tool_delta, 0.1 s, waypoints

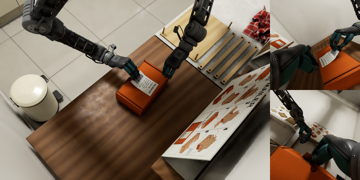R 58 976 548, 71 50 -50, 40 -87 -29, 0, tips 15 38 123, 21 50 125, 4 50 125, -12 48 121. L 188 942 539, -20 95 -25, 55 32 77, 0, tips 13 -40 124, 21 -49 125, 4 -50 125, -12 -51 121. Base. Camera 1079, 5 90 43, 100 -5 0

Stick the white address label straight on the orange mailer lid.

R498500499500500500500t501508497i500496498m500496498r501498499 L531449542493510498500t501497498i500498500m500500500r500499500 B500500500
